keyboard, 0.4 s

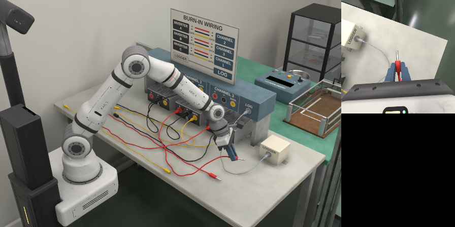R 254 1038 1326, 41 90 -12, -30 0 -95, 14. Camera 1173, 0 53 85, 100 1 0

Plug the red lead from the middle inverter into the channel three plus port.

> a30 r25 w75 q15 x14
